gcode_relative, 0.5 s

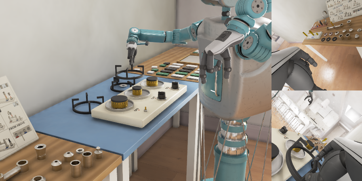R 414 -422 163, 18 38 -91, 37 83 42, 21, tips 15 21 124, 15 70 125, 7 45 63. L 389 488 343, 0 0 -100, -97 -24 0, 48, tips 15 -3 124, 15 -90 126, 6 -43 74. Base. Camera 858 1334 628, -24 -91 -33, -97 26 -2

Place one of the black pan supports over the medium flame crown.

T1 G91 G1 X-77.5 Y12.8 Z-29.9 A0.4 B0.0 C20.7 S5.6
T2 G91 G1 X0.0 Y0.0 Z0.0 A0.0 B0.0 C0.0 S48.8
